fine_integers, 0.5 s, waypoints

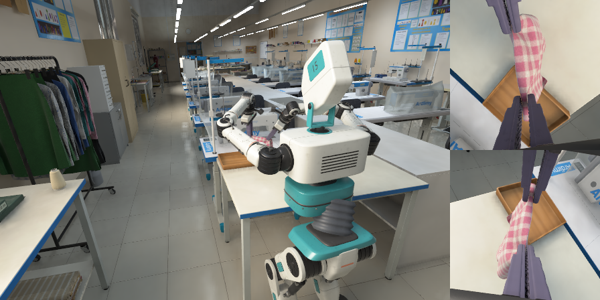R 516 6 247, 58 24 -78, 66 -70 27, 2. L 607 92 243, 24 -14 -96, -66 70 -27, 11. Base. Camera -758 658 743, 89 -26 -37, -30 -95 -5
51644,629,24683,26873,12045,10329,216,60686,9154,24337,-10966,27363,-3368,1082,0,0,0

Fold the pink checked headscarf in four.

56774,1548,24768,24140,15764,10940,0,63204,12423,24600,-14063,24726,-4772,511,-2,-4,0
